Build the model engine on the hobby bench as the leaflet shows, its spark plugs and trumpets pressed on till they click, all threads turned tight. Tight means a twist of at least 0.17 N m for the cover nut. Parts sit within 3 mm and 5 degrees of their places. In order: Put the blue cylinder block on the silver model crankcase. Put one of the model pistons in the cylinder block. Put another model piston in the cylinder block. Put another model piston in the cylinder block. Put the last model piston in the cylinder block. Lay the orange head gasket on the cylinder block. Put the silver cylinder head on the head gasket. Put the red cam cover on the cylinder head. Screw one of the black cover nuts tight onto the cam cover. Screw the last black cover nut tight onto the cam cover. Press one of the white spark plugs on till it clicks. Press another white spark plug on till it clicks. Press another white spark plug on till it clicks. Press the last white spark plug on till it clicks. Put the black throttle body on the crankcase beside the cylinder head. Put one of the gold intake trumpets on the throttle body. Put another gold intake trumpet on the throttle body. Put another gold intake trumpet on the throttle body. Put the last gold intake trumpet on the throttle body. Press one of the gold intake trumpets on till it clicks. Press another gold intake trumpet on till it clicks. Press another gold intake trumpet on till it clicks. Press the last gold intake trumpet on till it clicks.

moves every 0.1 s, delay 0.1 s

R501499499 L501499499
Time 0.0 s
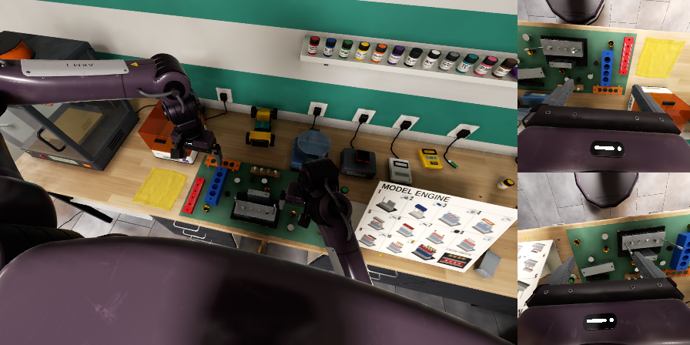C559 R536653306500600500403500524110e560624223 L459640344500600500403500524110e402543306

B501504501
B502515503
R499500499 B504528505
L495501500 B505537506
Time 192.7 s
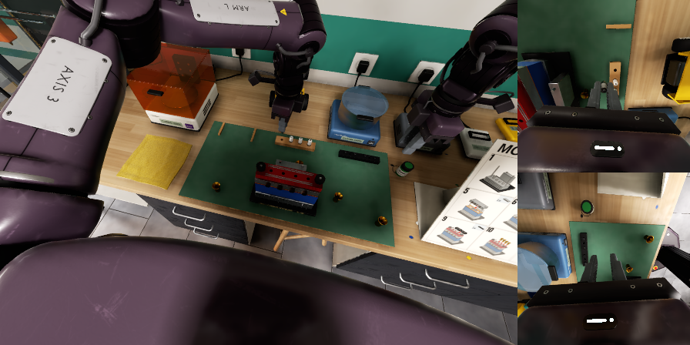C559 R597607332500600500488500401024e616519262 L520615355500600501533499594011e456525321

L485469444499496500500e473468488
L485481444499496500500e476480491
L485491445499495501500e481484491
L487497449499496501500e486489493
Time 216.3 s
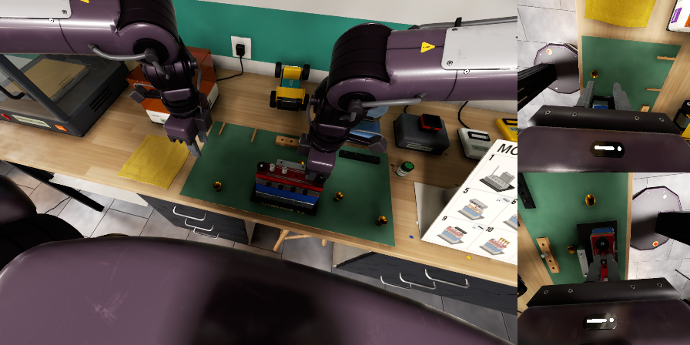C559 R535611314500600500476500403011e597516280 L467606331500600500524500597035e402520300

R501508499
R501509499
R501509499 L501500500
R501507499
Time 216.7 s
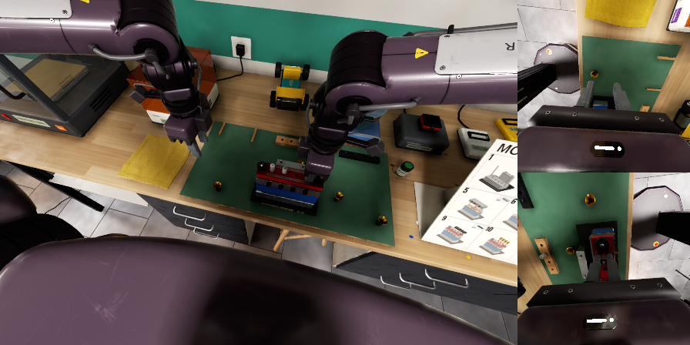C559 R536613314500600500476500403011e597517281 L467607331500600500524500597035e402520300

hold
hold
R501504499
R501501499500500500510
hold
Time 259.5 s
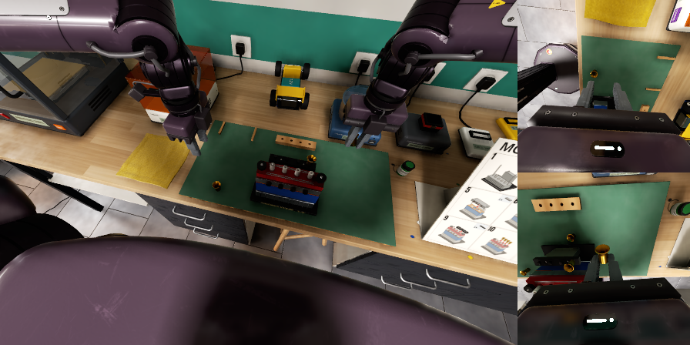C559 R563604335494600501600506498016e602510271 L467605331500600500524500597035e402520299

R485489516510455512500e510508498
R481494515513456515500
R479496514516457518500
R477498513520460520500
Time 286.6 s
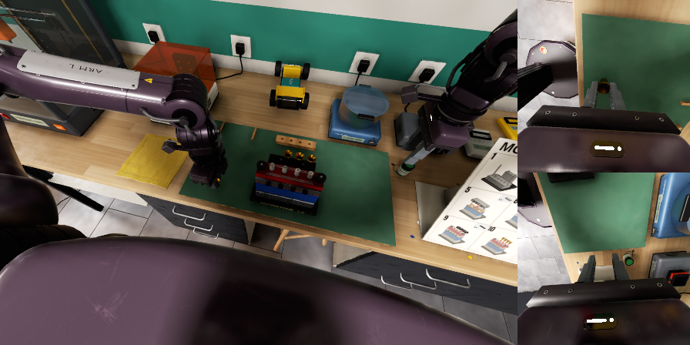C559 R593603323500600500524500597031e618515255 L473632322500600500524500597021e407533309

L532456508e529469509
L542457511e540466511
L548460513e546465509
L550470513e550470507
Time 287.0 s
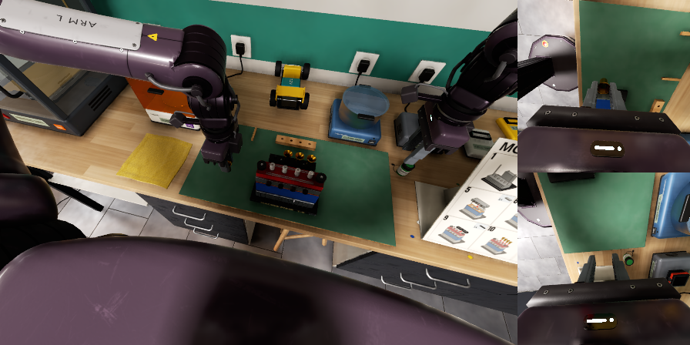C559 R593603323500600500524500597031e618515255 L488613327499600500524500597021e422519313

L549482512e549482508
L546492512e546494509
L541498511e541501508
L529500508e529503505
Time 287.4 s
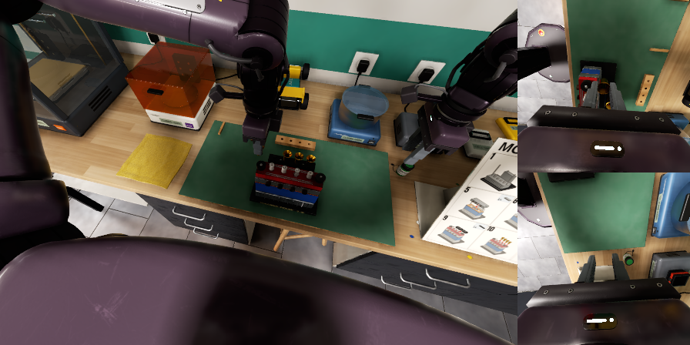C559 R593603323500600500524500597031e618515255 L509607332499600500524501597021e442514316

L516500504e517502502
L505506501
L500512500
L498514500
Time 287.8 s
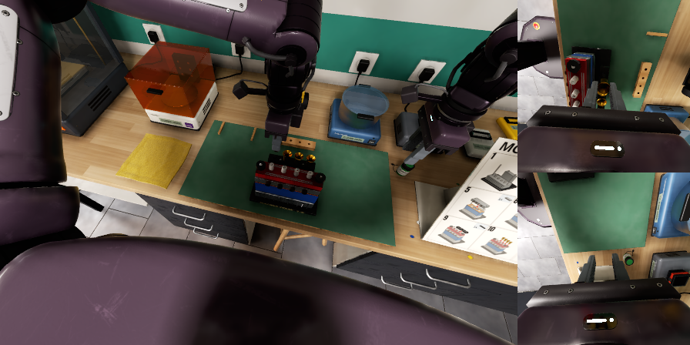C559 R593603323500600500524500597031e618515255 L516609334499600500524500597021e447515317

L499513500
L499508499
hold
hold
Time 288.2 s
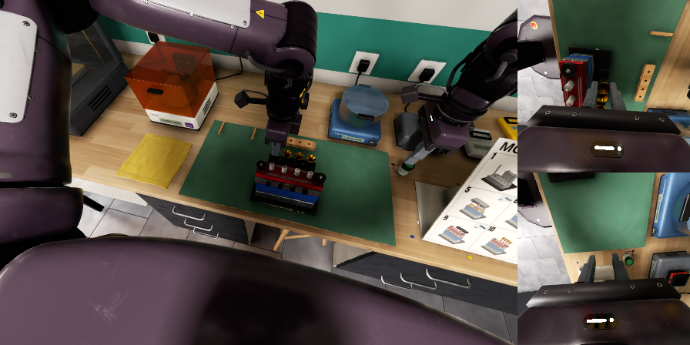C559 R593603323500600500524500597031e618515254 L516613334499600500524500597021e447517318

hold
hold
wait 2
L498500499
hold
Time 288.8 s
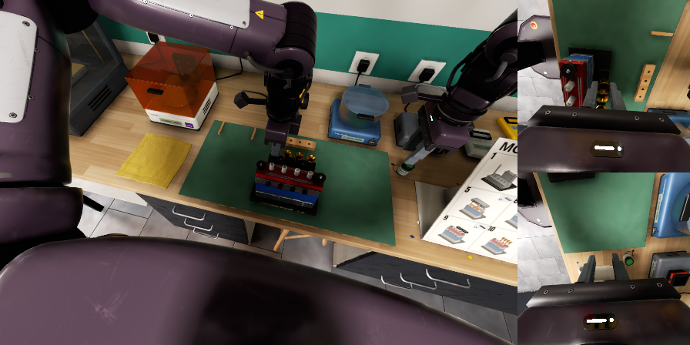C559 R593603323500600500524500597031e618515254 L515613334500600500525500597021e447517318

hold
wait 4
L499501499
L498502499
L498503499
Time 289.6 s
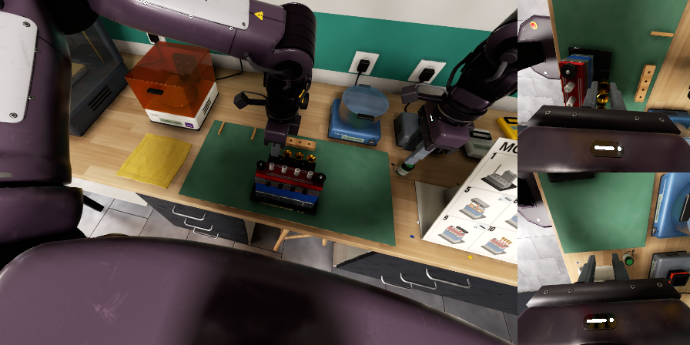C559 R593603323500600500524500597031e618515255 L515614334500600500525500597021e447518318

L499503499
L499504499
L499504499
hold
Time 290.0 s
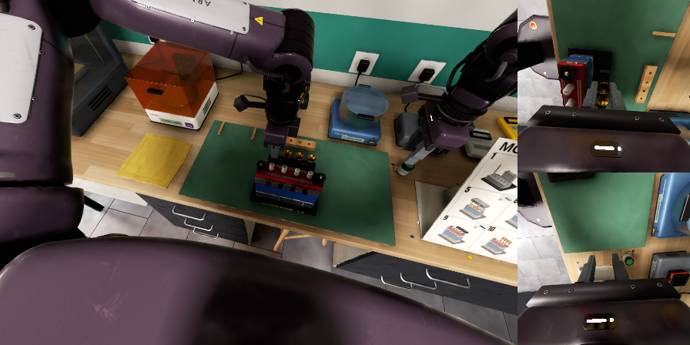C559 R593603323500600500524500597031e618515254 L515616334500600500525500597021e447519319

hold
hold
L499501499
L499502499
hold
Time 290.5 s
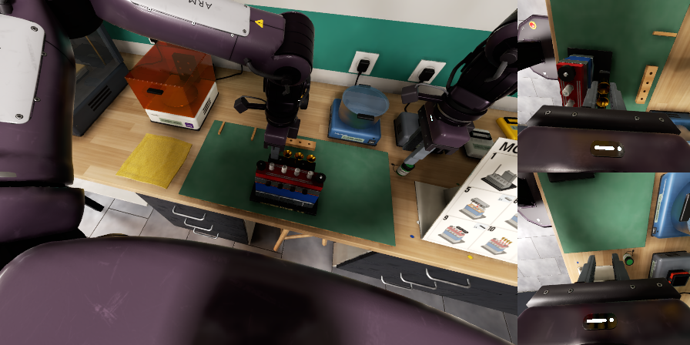C559 R593603323500600500524500597031e618515255 L515617334500600500525500597021e448519319

hold
L499500499
hold
hold
L499500499500500499510
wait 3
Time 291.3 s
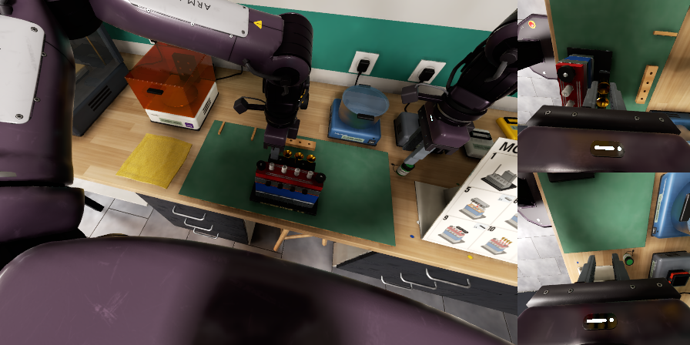C559 R593603323500600500524500597031e618515255 L515617334500600500525500597030e447519319

L499498500
L499494499
L498490499
L498490499
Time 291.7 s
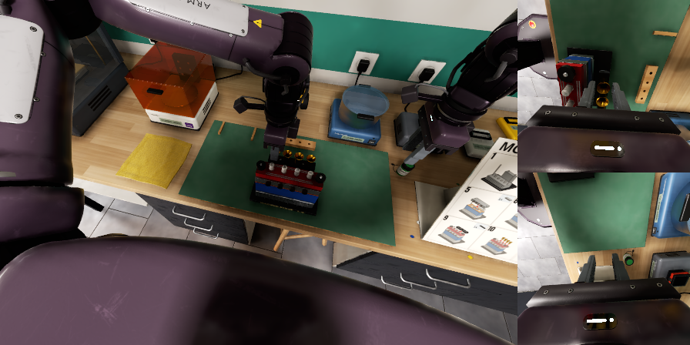C559 R593603323500600500524500597031e618515254 L515615334500600500525500597031e447518318

L499492500
hold
L499499499
hold
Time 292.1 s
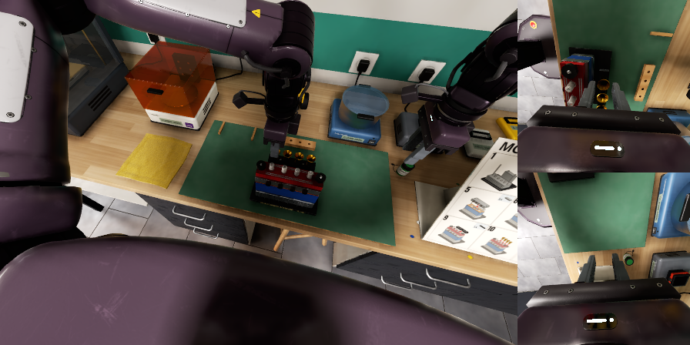C559 R593603323500600500524500597031e618515255 L515613334500600500525500597031e446518318

L499500499500500500481
L499499499
hold
hold
hold
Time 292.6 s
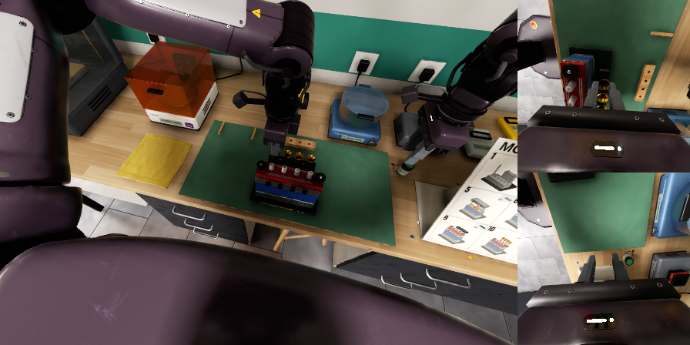C559 R593603323500600500524500597031e618515255 L515613334500600500525500597012e446518318

hold
L499502499
L499505499
L499507499
L499507500
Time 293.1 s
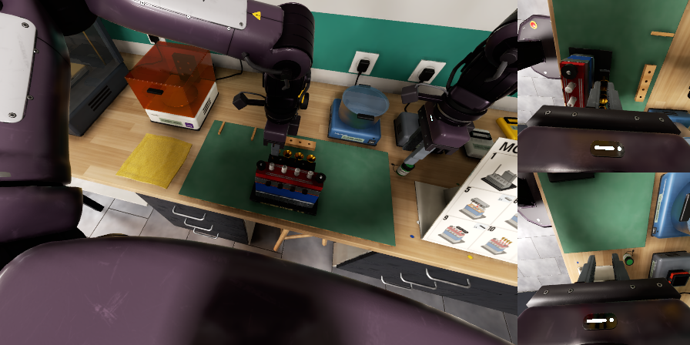C559 R593603323500600500524500597031e618515255 L515614334500600500525500597012e447519318

L499508500
L499509500
L499509499
L499509499
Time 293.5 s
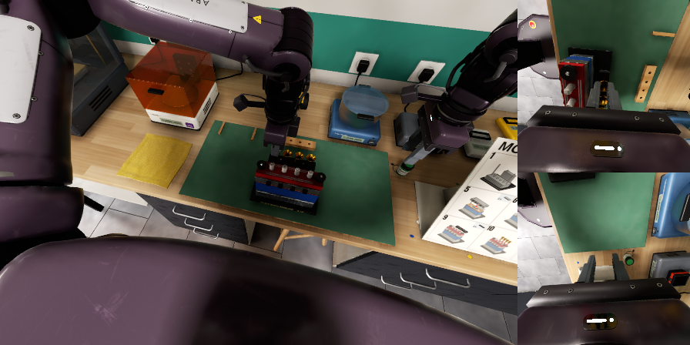C559 R593603323500600500524500597031e618515256 L515615335500600500524500597012e447519319

hold
hold
L499503499e504498499
L501497499e504495498
L509494497
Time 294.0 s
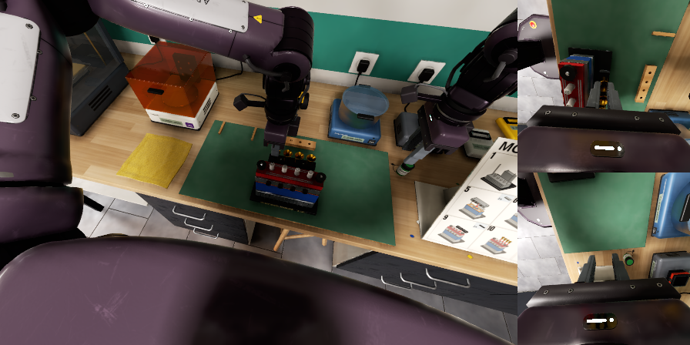C559 R593603323500600500524500597031e618515255 L515614334500600500525500597012e447518318

L516494494
L516499493
L513503495
L507506498
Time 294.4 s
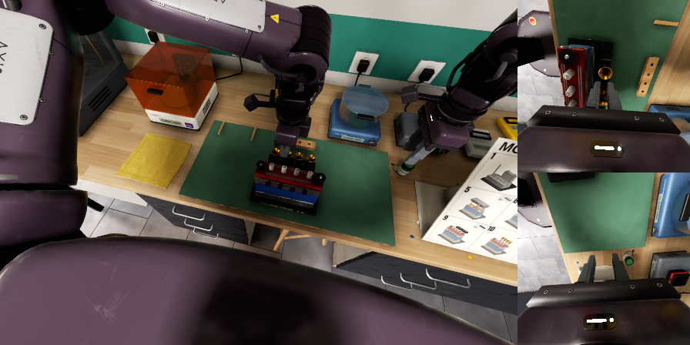C559 R593603323500600500524500597031e618515255 L522614332500600500525500597012e453518318

L501508500
L498509500
L498510500
hold
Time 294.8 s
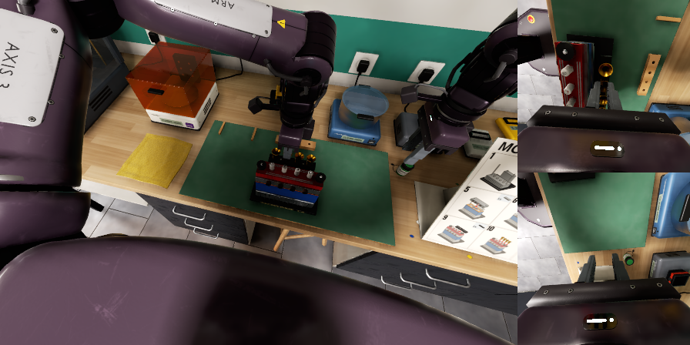C559 R593603323500600500524500597031e618515256 L523615333500600500524500597012e454519319

hold
L499503500
L501497499
L509494497
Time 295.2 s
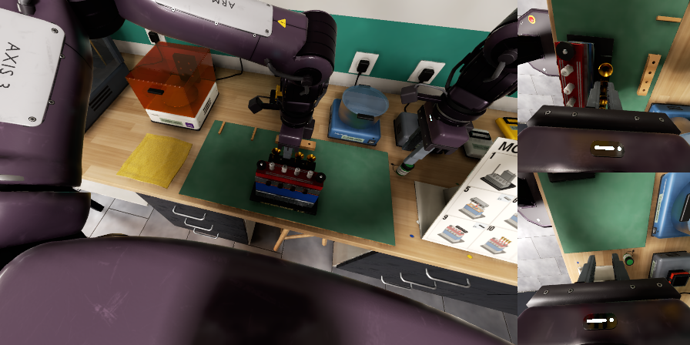C559 R593603323500600500524500597031e618515255 L523615333500600500524500597012e454519319

L516494494
L516498493
L512503495
L506507498
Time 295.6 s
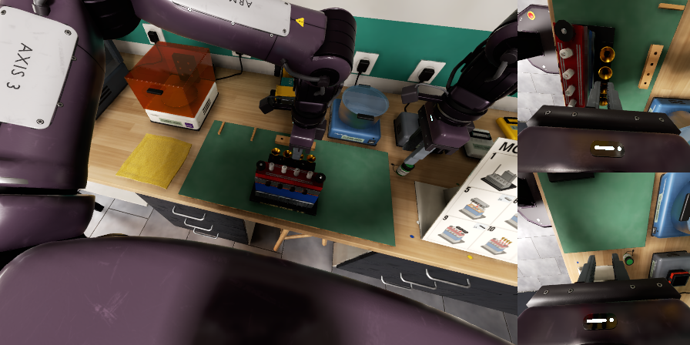C559 R593603323500600500524500597031e618515255 L530614331500600500525500597012e460519318

L501508500
L499509500
L498510500
hold
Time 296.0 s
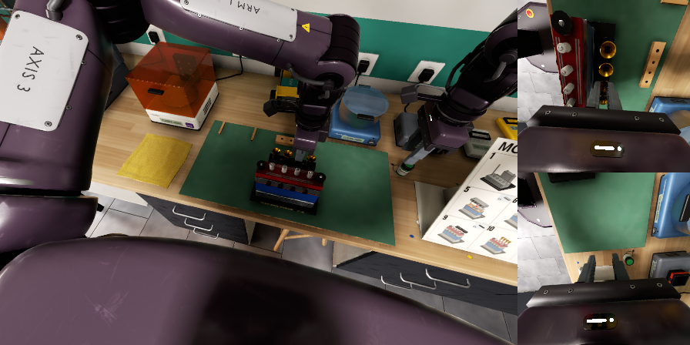C559 R593603323500600500524500597031e618515256 L531615331500600500524500597012e462520319

hold
L499503500
L500497499e504496497
L508494497
